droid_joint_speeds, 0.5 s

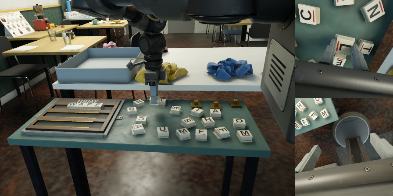R joints 122 -6 -85 118 -75 28 -141, 315 41 330, 0 0 -100, 0 -100 0, 110. L joints 90 59 -111 95 -68 -2 39, 487 461 66, 2 0 -100, 100 6 2, 33. Torso joints 692. Base. Camera -294 274 437, 87 24 -42, 25 -97 -5

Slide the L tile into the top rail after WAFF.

[0.00, 0.01, 0.00, 0.01, 0.00, 0.00, 0.00, 0.00, 0.02, 0.39, -0.06, -0.39, 0.16, 0.12, -0.69, 0.79, -0.001, 0.000, 0.000, 0.000]
